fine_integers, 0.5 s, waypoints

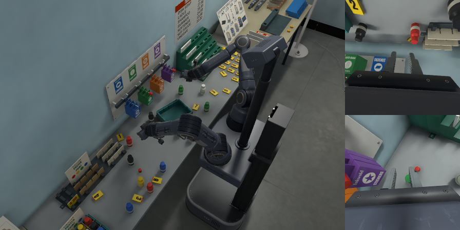R 551 -252 156, 65 -24 -72, -67 -63 -40, 30. L 498 297 172, 67 -12 -73, 14 99 -4, 30. Base. Camera -203 1014 1533, 35 -53 -77, -83 -56 0
55053,-25199,15615,-25095,13072,-11222,2975,49752,29714,17205,1507,23937,-1079,2974,0,0,0

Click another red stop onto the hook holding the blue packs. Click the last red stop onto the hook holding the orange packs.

57223,-27586,8984,-24905,18241,-3526,2975,42885,42265,10307,4163,28930,-387,2974,-5,1,0
